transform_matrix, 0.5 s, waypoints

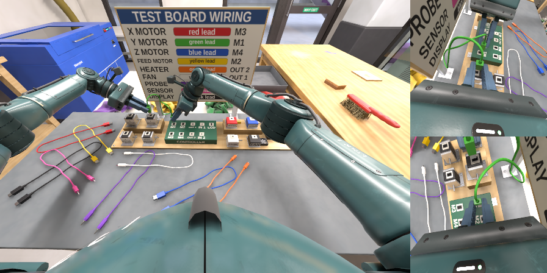R 584 131 84, 0 58 -81, 100 -1 -1, 15. L 594 244 122, -1 -81 -58, -100 1 0, 15. Base. Head 0 47. Camera 109 0 469, 68 0 -73, 0 -100 0
right matrix: 0.010 1.000 -0.001 0.584 0.812 -0.008 0.584 0.131 0.584 -0.007 -0.812 0.084; gripper: 0.015
left matrix: -0.005 -1.000 -0.010 0.594 -0.585 0.011 -0.811 0.244 0.811 0.002 -0.585 0.122; gripper: 0.015
base: 0.000 0.000 0.000
head: -0.001 0.820

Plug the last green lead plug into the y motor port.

right matrix: 0.011 1.000 -0.001 0.584 0.812 -0.009 0.584 0.131 0.584 -0.007 -0.812 0.084; gripper: 0.000
left matrix: -0.017 -1.000 -0.013 0.596 -0.563 0.020 -0.826 0.247 0.826 -0.007 -0.564 0.114; gripper: 0.000
base: 0.000 0.001 0.000
head: 0.001 0.820
